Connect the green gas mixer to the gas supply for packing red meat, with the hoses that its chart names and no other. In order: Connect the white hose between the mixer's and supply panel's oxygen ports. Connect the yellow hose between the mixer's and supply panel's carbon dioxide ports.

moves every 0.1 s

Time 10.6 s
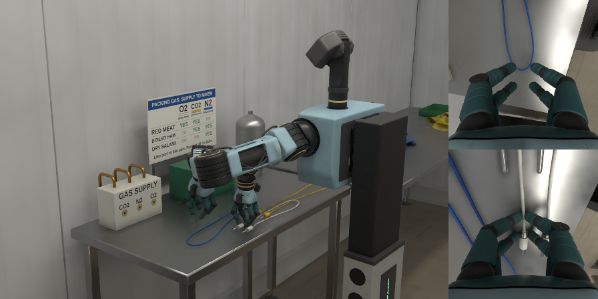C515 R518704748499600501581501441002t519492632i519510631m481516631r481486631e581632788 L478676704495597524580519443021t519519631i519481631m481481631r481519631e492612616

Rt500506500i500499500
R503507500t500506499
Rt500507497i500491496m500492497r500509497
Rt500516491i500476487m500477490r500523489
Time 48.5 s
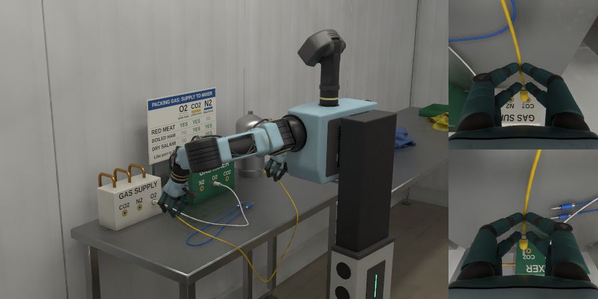C515 R550679811476595521435500424002t518493629i519511629m481512631r481489631e638624816 L452679711476595521436501423001t518504631i519486630m481490629r481511629e485605628

hold
hold
hold
hold
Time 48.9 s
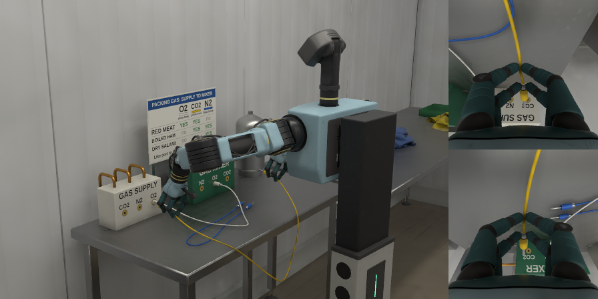C515 R550679811476595521435500424002t518493629i519511629m481512631r481489631e638624816 L452679711475595521435500424001t518504631i519486630m481490629r481511629e485605628

hold
L502499500
hold
hold
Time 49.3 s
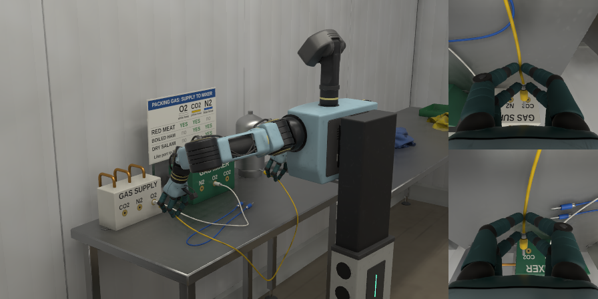C515 R550679811476595521435500424002t518493629i519511629m481512631r481489631e638624816 L452679711475595521435500424001t518504631i519486630m481490629r481511629e485605628

hold
hold
hold
hold
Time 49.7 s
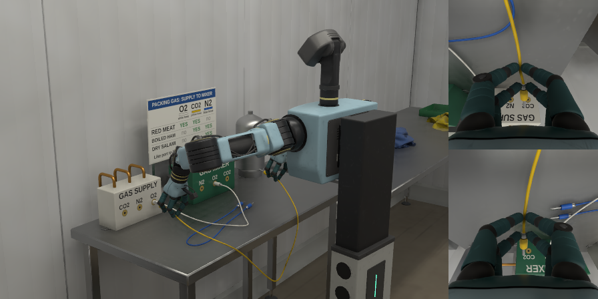C515 R550679811476595521435500424002t518493629i519511629m481512631r481489631e638624816 L452679711475595521435500424001t518504631i519486630m481490629r481511629e485605628

hold
hold
hold
hold
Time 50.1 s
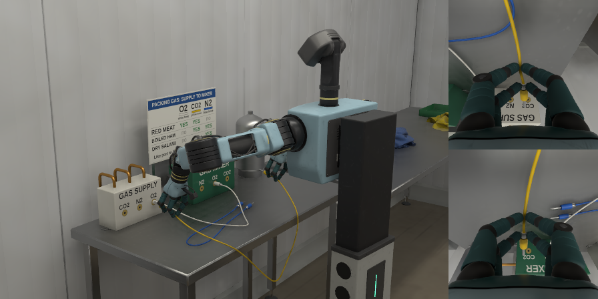C515 R550679811476595521435500424002t518493629i519511629m481512631r481489631e638624816 L452679711475595521435500424001t518504631i519486630m481490629r481511629e485605628

hold
hold
B502500501
B504501502
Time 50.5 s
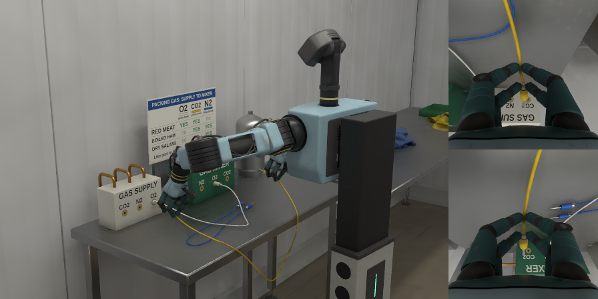C515 R549679811476595521435500424002t518493629i519511629m481512631r481489631e637624817 L452679711475594521436500424001t518504631i519486630m481490629r481511629e485605628

B506501502
B508502502
B509502503
B509502503
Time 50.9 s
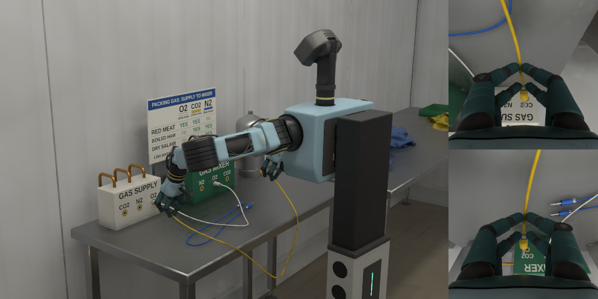C515 R546679813476595521436500423002t518493629i519511629m481512631r481489631e634624819 L449679712475595521436500423001t518504631i519486630m481490629r481511629e483605629

B510502504
B510502504
B510502504
B509502503
